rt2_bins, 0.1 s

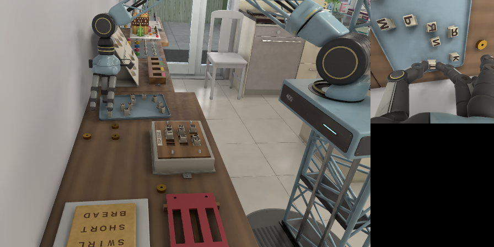R 749 -385 45, 3 11 -99, 19 97 12, 14, tips 0 -20 176, 30 116 164, 0 17 177, -30 116 164. Base. Camera 728 715 545, -23 -84 -48, -97 23 7

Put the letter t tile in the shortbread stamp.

0 124 135 141 128 128 135 255 128 128 128 128 127 129 128 128 128 128 126 129 128 128 128
